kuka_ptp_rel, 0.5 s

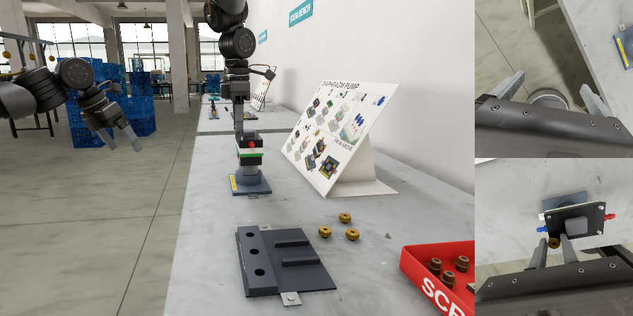R joints 91 -4 -135 58 -50 23 -153, 619 -88 156, 0 0 -100, -74 -67 0, 27. L joints -6 2 -16 121 0 -90 16, 427 157 111, 40 -11 -91, -3 -99 11, 110. Torso joints 913. Base. Camera -7 -512 298, 79 54 -29, 56 -83 -2

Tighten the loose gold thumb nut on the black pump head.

R: PTP_REL {A1 0.69, A2 -0.30, A3 -1.91, A4 1.12, A5 2.05, A6 0.57, A7 -6.22}
R: GRIP(0.0)
L: PTP_REL {A1 0.01, A2 0.07, A3 -0.10, A4 0.02, A5 -0.01, A6 -0.02, A7 0.13}
